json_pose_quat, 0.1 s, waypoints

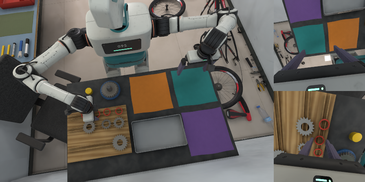R 439 -220 32, 0 0 -100, -100 -1 0, 55. L 329 339 218, 0 0 -100, 0 -100 0, 128. Base. Camera 635 23 939, -32 2 -95, 15 99 -3
{"right": {"position": [0.439, -0.220, 0.032], "rotation": [0.001, -0.711, 0.704, 0.000], "gripper": 0.055}, "left": {"position": [0.329, 0.339, 0.218], "rotation": [0.000, 1.000, 0.000, 0.000], "gripper": 0.128}, "base": [0.000, 0.000, 0.000]}

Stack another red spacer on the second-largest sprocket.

{"right": {"position": [0.439, -0.220, 0.026], "rotation": [0.002, -0.708, 0.707, -0.001]}}
